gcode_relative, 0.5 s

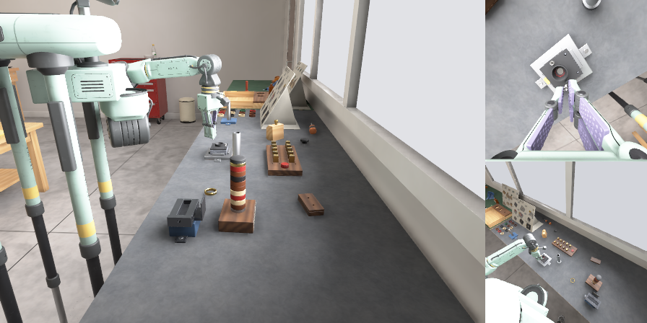R 491 190 84, 0 1 -100, -77 -64 0, 8. Base. Camera 377 -976 417, 18 92 -36, 98 -20 0

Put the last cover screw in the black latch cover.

G91 G1 X-0.1 Y-0.6 Z-16.8 A-0.2 B-0.4 C0.3 S5.7
